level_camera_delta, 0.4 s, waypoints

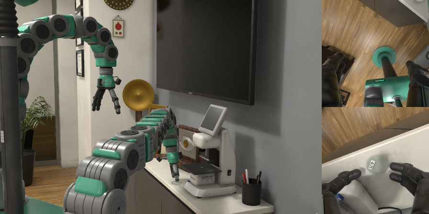R 81 569 1717, 16 99 4, -6 -3 100, 55, tips 0 -37 134, 12 35 136, -12 35 136. L -233 193 1516, 0 100 0, 74 0 -67, 126, tips 0 75 145, 12 -74 147, -12 -74 147. Camera 595, 0 12 99, 100 -1 0

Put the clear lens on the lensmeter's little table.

R505520504500500500501t500501499i500500500m500500500 L500500500
